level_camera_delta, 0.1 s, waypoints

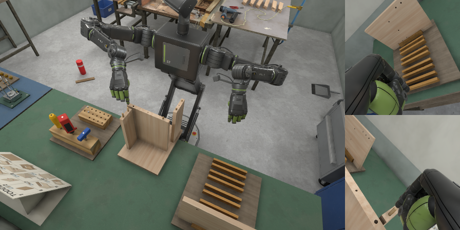R -168 638 594, 12 94 -32, 10 -33 -94, 0, tips 21 44 81, 17 46 124, 6 44 74, -10 40 67, -22 39 60. L 306 688 551, 10 100 -2, 17 0 99, 0, tips 21 -44 81, 18 -47 124, 6 -43 74, -9 -40 66, -22 -39 60. Base. Camera 1778, 4 77 64, 100 -6 0

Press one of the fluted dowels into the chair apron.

R500500500500500500500t501501500i500502500m500500501r500500500l500499501 L499500500t500500500i500500500m501500500r500500500l500500500 B500500500
